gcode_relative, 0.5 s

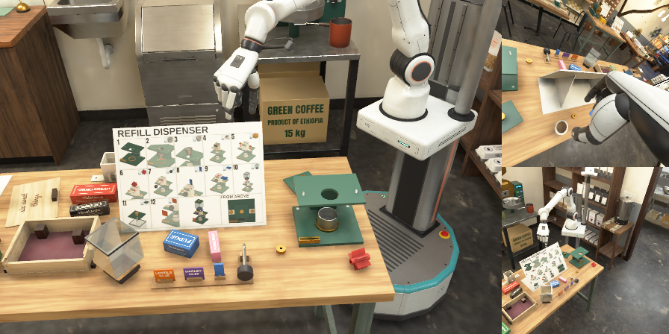R 662 -170 226, -1 1 -100, 98 20 0, 49, tips 21 18 177, 21 115 178, 9 62 105, -14 57 94, -31 55 85. Base. Camera 1364 806 940, -48 -64 -61, -79 62 -3

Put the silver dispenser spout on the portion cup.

G91 G1 X0.1 Y-0.2 Z-0.1 A0.0 B0.0 C0.0 S49.6
M100 (base) 2.8 -20.3 1.7
